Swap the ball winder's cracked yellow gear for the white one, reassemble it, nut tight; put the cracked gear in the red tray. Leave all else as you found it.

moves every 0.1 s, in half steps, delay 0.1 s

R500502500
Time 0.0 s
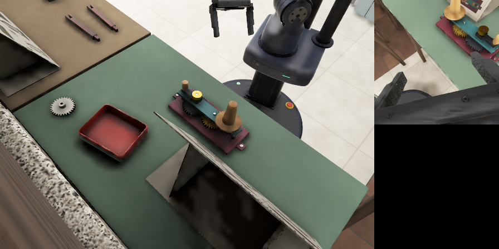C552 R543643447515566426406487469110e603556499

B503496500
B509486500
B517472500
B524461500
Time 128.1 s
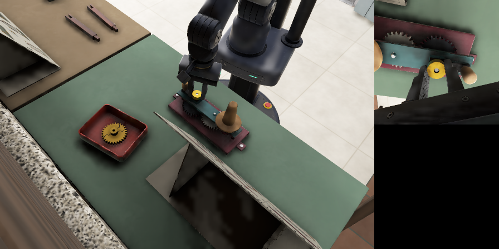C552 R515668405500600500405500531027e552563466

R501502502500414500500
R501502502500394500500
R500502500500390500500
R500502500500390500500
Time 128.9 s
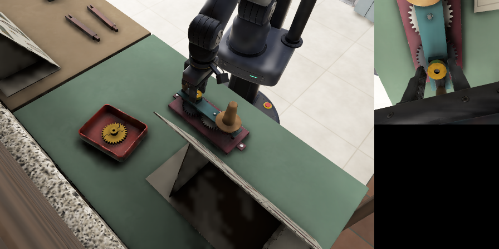C552 R515668405500600500450500414038e552563466

R501502502500390500500
R500502500500390500500
R500502500500390500500
R500502500500390500500
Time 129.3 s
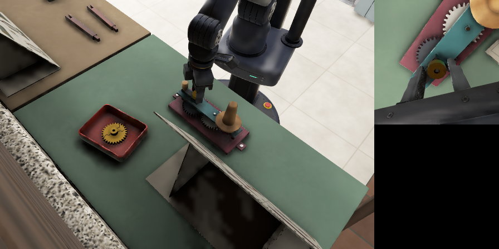C552 R515667405500600500529500404038e552563466

R500502500500392500500
R500502500500392500500
R501502502500392500500
R499502503500390500500
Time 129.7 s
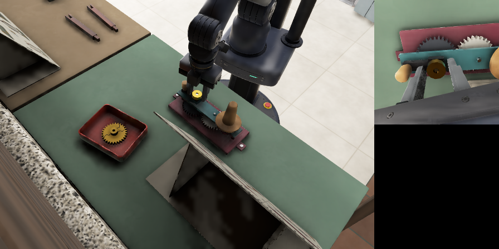C552 R515668405500600500590500455038e552563466

R498502501500392500500
R500502500500392500500
R500502500500390500500
R500500500500392500500
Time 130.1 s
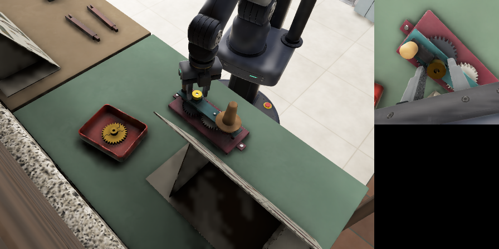C552 R515668405500600500594500535038e552563466

R500500500500390500500
R501502502500390500500
R501502502500390500500
R498502501500390500500
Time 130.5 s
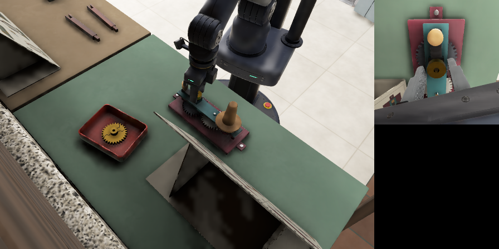C552 R515668405500600500539500592038e552563466

R498502501500390500500
R500502500500390500500
R500502500500406500484
R500502500500482500500
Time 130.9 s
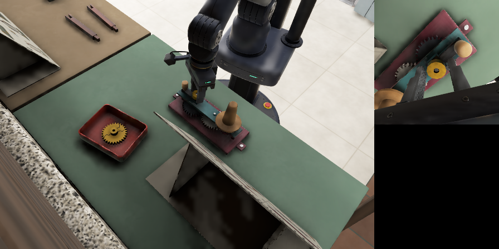C552 R515668405500600500458500591038e552563466

R501502502500562500500
R501502502500602500500
R501502502500610500500
R501502502500612500500
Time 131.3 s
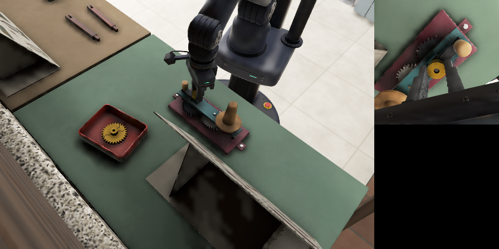C552 R515668405500600500481500598027e552563466

R501502502500612500494
R501502502500608500500
R501502502500608500500
R501502502500610500500
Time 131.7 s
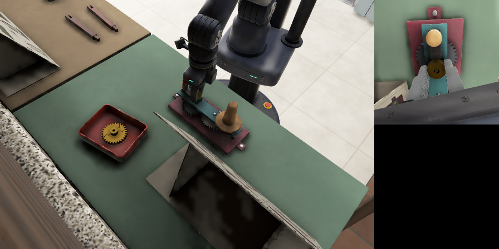C552 R515668405500600500559500580027e552563466

R501502502500610500500
R501502502500610500500
R501502502500608500500
R500502500500610500500
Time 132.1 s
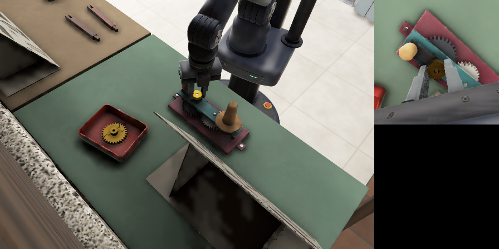C552 R515668405500600500599500512027e552563466

R500502500502610499500
R500502500502610499500
R501502502501610502500
R501502502501610502500
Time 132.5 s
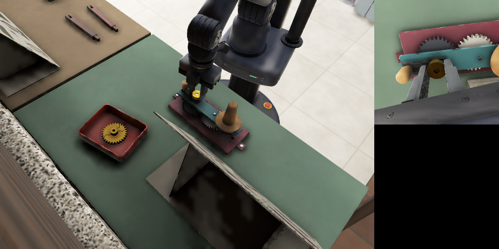C552 R515668405501600500576500435027e551563466

R501502502500610500500
R501502502500610500500
R501502502500610500500
R501502502500610500500
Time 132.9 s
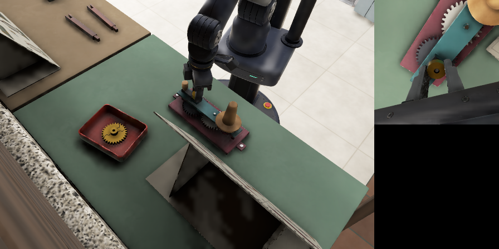C552 R515668405500600500504500400027e552563466

R501502502500610500500
R501502502502608499500
R501502502502610499500
R501502502501608502500
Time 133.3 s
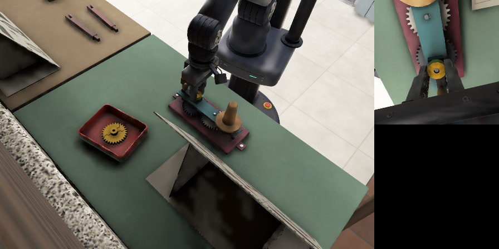C552 R515668405500600499429500429027e551563466

R501502502501608502500
R501502502500610500500
R501502502500604500500
R501502502502564499500
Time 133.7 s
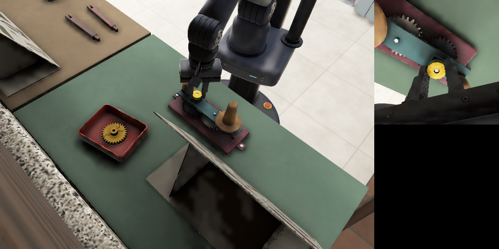C552 R515668405500600499400500502027e552563466

R501502502500514500511
R501502502500462500500
R500502500500420500500
R500502500500402500500
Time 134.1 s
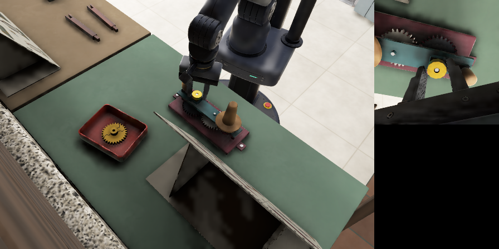C552 R515668405500600500402500518038e552563466

R500500500500400500500
R500500500502398499500
R500502500502398499500
R500502500499400498500
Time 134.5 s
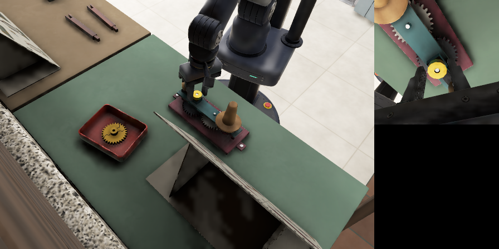C552 R515668405500600500415500447038e552563466

R499502503499400498500
R499502503500398500500
R500502500500398500500
R500502500500400500500
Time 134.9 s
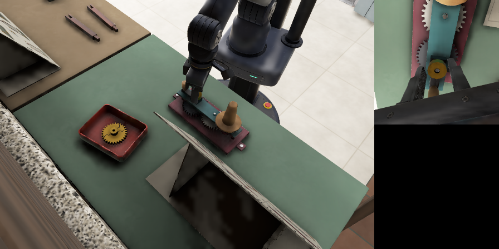C552 R515668405500600500475500403038e552563466

R500502500500398500500
R500502500500398500500
R500502500499398498500
R500502500499400498500
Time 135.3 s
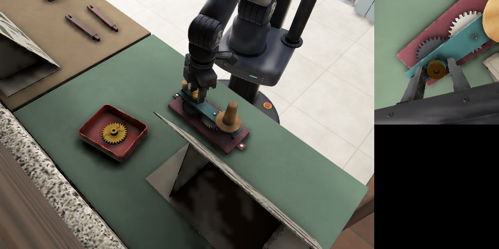C552 R515668405500600500548500413038e552563466

R498502501500400500500
R499502503500398500500
R501502502500398500500
R500500500500400500500
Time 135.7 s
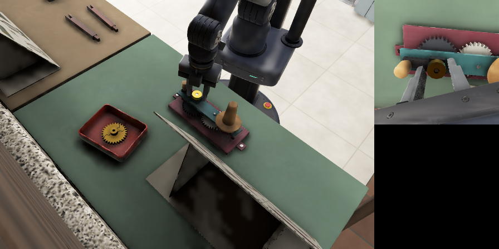C552 R515668405500600500595500470038e551563466

R500500500500400500500
R500502500500400500500
R501502502500406500500
R500502500500440500500
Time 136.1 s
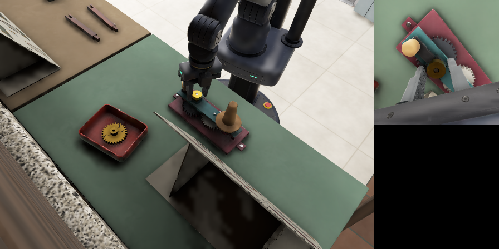C552 R515668405500600500590500543038e551563466

hold
hold
hold
hold
R499502503500500500500
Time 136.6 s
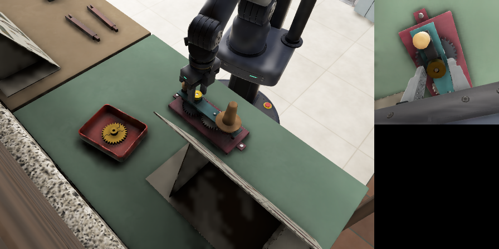C552 R515668405500600500576500565038e552563466

R499504503
hold
hold
hold
R500502500500540500462
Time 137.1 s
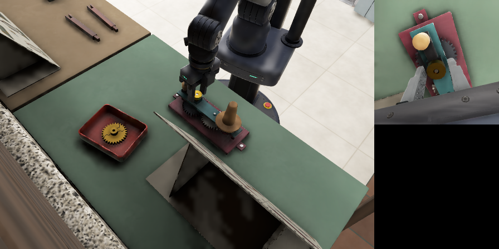C552 R515668405500600500576500565038e551563466

R500502500500580500500
R501502502500596500500
R501502502500596500500
R501502502500598500500
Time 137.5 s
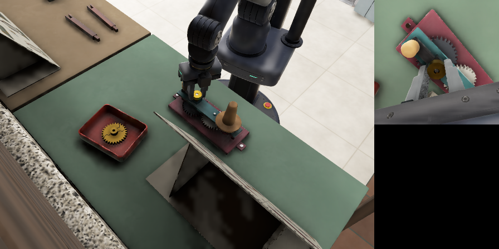C552 R515668405500600500597500524027e551563466

R501502502500598500500
R501502502500596500500
R501502502500596500500
R501502502501598502500
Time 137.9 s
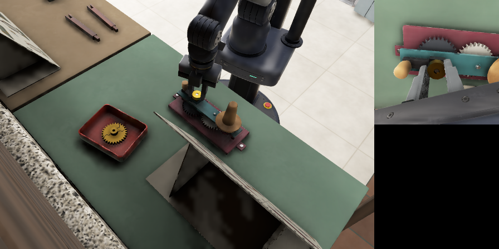C552 R515668405500600500589500453027e551563466

R501502502501596502500
R501502502500598500500
R501502502502598499500
R501502502502596499500
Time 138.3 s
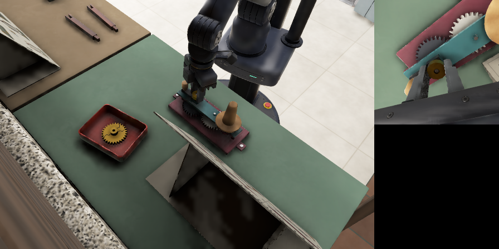C552 R515668405500600499535499406027e551563466

R501502502500592500500
R501502502501574502500
R501502502502552499500
R501502502500542500500
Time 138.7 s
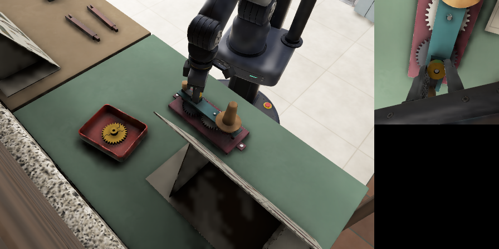C552 R515668405500600499471500404027e551563466

R501502502500538500500
R501502502502538499500
R501502502502540499500
R501502502500540500500
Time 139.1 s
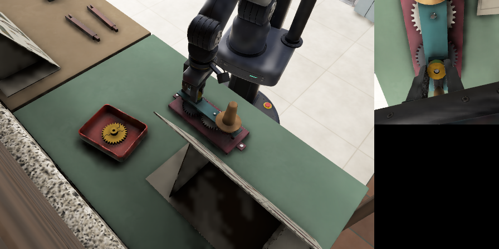C552 R515668405500600499444500417027e551563466

R501502502500538500500
R501502502502530499500
R501502502502520499500
R500502500500496500500
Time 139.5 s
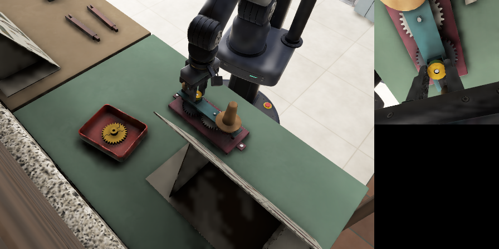C552 R515668405500600500425500433027e551563466

hold
hold
hold
hold
R501502502500498500514
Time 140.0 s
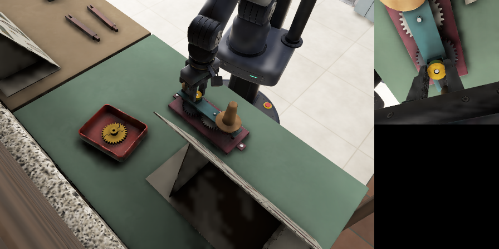C552 R515668405500600500426500432027e551563466

hold
hold
hold
R498494501
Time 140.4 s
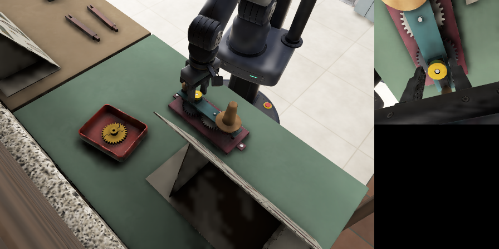C552 R516668405500600500427500432041e551563466

R498474501
R501452502497502499519
R506430510492508495500
R509424522486514492500
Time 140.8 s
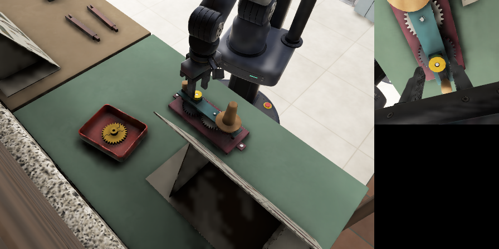C552 R516661405501600498426499433047e553562469

R515438531482520490500
R518454536478524488500
R519466538477526486500
R517470539476526484500
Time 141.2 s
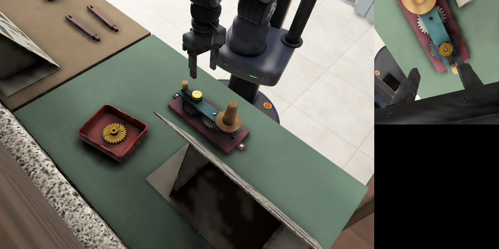C552 R519647412507598483416496446060e560557483

R518472536476526484500
R518470536475526487500
R515474535478522488500
R512478530482520490500
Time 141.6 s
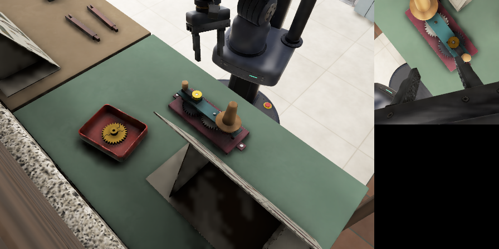C552 R523641420512592463407497464060e570556497

R509484522486516492500
R506490513491510494500
R503498505
R501502502
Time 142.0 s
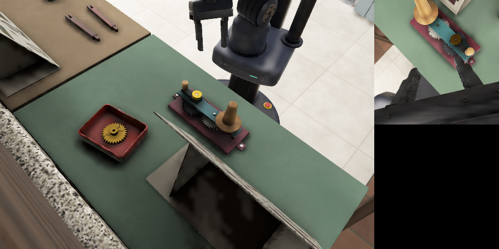C552 R524637424513588453404500474060e577556503

hold
hold
hold
hold
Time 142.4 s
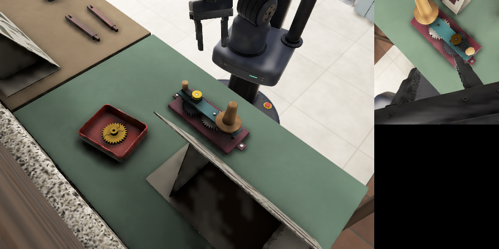C552 R524637424513588454404500473060e577556503

hold
hold
hold
hold
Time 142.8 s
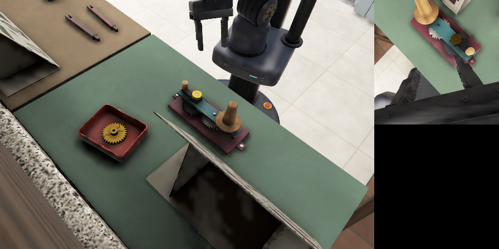C552 R524637424513588454404500473060e577556503

done
